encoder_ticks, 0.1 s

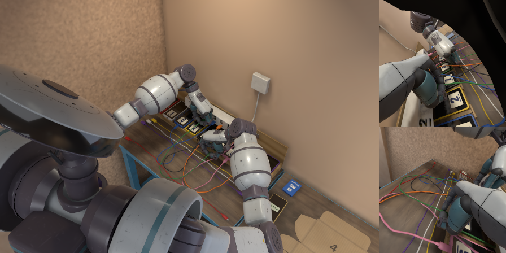R joints 41 23 -33 86 67 -77 -42, 657 -57 39, -12 7 -99, 30 95 3, 0, tips 26 44 134, 27 69 136, 9 56 78. L joints 62 11 -36 54 72 -92 -81, 775 33 98, -3 -2 -100, 25 97 -2, 0, tips 24 -47 133, 28 -66 135, 9 -54 89. Torso joints 554. Base. Camera -199 -361 1177, 62 29 -72, 41 -91 -1
2515,2309,1677,3022,2807,1168,1568,0,26,44,134,27,69,136,9,56,78,2758,2171,1643,2660,2868,1000,1130,0,24,-47,133,28,-66,135,9,-54,89,554,0,0,2048

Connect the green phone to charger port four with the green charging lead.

2520,2305,1677,3004,2808,1172,1557,0,28,69,119,32,46,120,9,56,78,2756,2172,1642,2664,2865,1004,1132,0,24,-50,132,28,-63,134,9,-54,89,554,0,0,2048
